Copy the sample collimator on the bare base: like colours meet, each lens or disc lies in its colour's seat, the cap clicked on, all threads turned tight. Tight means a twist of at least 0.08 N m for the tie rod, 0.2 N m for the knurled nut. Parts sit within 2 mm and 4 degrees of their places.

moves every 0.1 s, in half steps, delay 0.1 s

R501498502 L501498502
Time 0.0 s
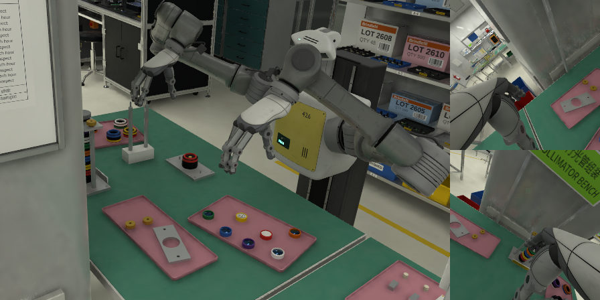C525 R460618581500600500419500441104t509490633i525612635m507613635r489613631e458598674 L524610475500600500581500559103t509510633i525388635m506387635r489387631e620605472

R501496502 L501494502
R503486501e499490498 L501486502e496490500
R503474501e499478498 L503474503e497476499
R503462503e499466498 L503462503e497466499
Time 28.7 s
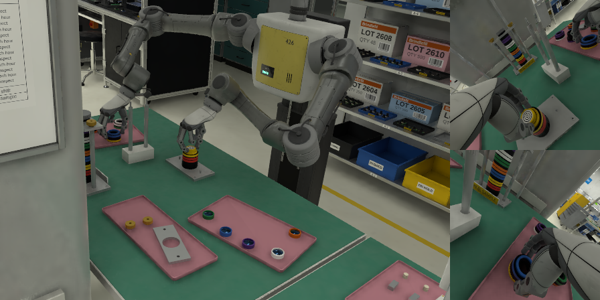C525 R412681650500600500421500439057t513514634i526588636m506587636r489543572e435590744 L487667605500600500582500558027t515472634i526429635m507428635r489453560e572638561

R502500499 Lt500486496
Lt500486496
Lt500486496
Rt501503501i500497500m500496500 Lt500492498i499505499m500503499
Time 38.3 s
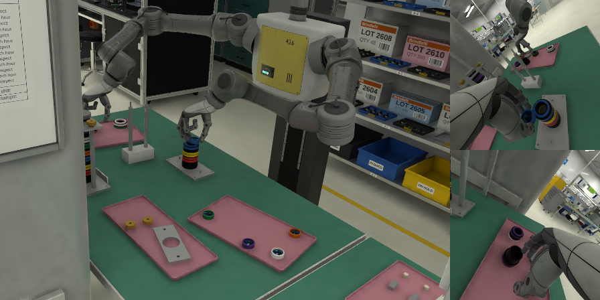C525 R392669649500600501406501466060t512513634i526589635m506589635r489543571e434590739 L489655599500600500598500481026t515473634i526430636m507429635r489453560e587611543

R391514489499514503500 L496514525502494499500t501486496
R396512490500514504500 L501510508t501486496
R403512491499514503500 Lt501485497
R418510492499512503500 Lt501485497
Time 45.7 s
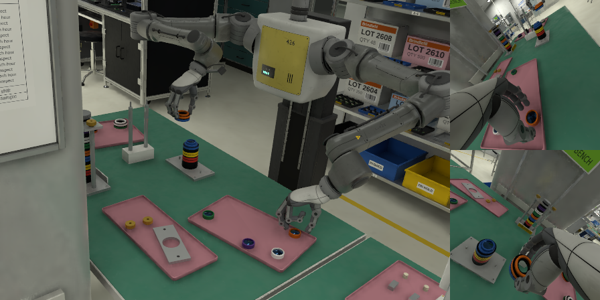C525 R479647626500600500423500436046t513519634i526581635m507583635r489546560e432589699 L568679515500600500597500474044t514480634i526419635m507420635r489456571e655585547

R535512421500488500500t500515498
R527516435498488501500t500515498 L500498504
R520520452497488499500t500515498
R512520474497492499500t501515497
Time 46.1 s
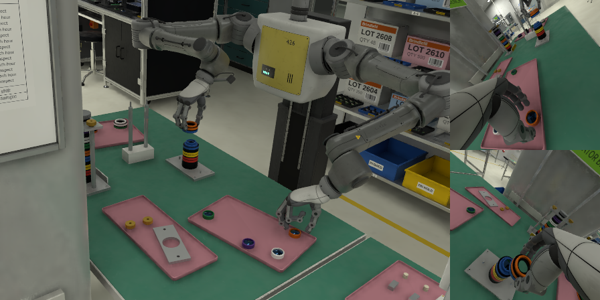C525 R486649609500600501429501429046t513519634i526581635m507583635r489546560e437592682 L568679515500600500597500474044t514480634i526419635m507420635r489456571e655585547

R505516490497494499500t501515497
Rt501515497
R499502503t500515498
R499500503498500501500t500515498
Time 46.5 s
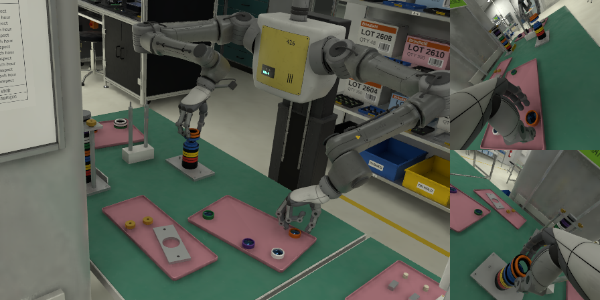C525 R488653605500600500433501426046t513520634i526581635m507583635r489546560e438594680 L568679515500600500597500474044t514480634i526419635m507420635r489456571e655585547

R501498502t501515498
Rt501515498
Rt501515497
Rt501515497
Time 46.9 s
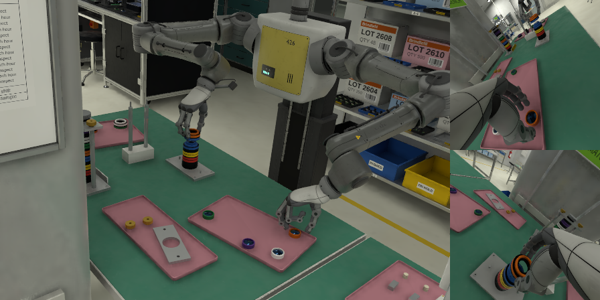C525 R488653605500600500433500426046t513520634i526581635m507583635r489546560e438594679 L568679515500600500597500474044t514480634i526419635m507420635r489456571e655585547

Rt501515497
Rt501515498
Rt501515498
R498500505t501515498 L499496503
R496500506t501515498 L497496503
Rt501515498
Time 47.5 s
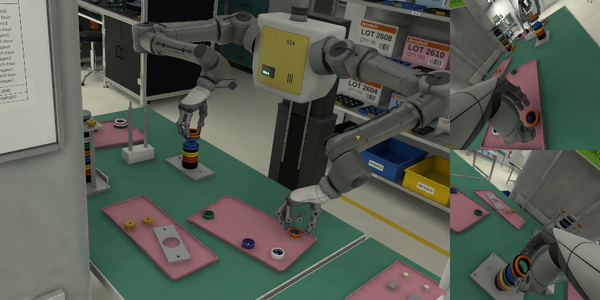C525 R488653605500600500433500426046t513520634i526581635m507583635r489546560e438594680 L568679515500600500597500474044t514480634i526419635m507420635r489456571e655585547

Rt501515497i498493499 L500498504
Rt501515497
Rt501515497
R501504502t501515498 L499504503t500498500i499501500m500501500
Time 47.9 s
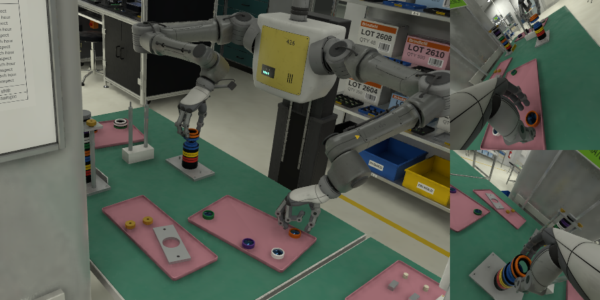C525 R488653605500600500433500426047t513520634i525581635m507583635r489546560e438594680 L568679516500600500597500474044t514480634i526419635m507420635r489456571e655585547

R501516502t501515498 L500516504t501493499i499503500m500503499r500500499
R501524502t500515498 L500522504t500498500i500501500m500501500r500500501
R501524504t500515498 L500518504t500497500i500501500m500502500r500500501
R501520504t500515497 L499510503t500502500m500500501
